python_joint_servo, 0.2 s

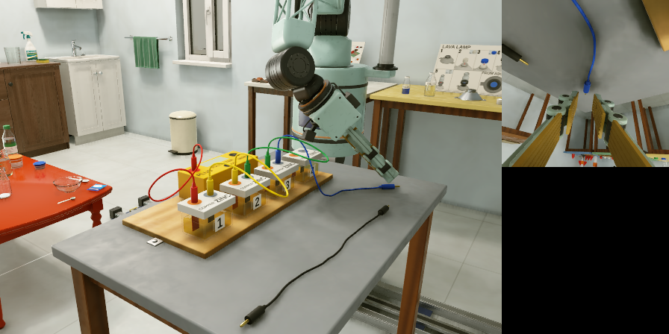R joints -20 58 102 53 55 23, 602 441 53, -48 52 -71, -74 -67 0, 30. Torso joints 160. Camera 1572 746 388, -77 -55 -32, -59 81 0
arm.servo_j([-0.346, 1.007, 1.780, 0.920, 0.968, 0.401])
arm.gripper.move(0.030)
torso.move(0.160)

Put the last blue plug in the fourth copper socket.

arm.servo_j([-0.345, 1.033, 1.774, 0.934, 0.952, 0.378])
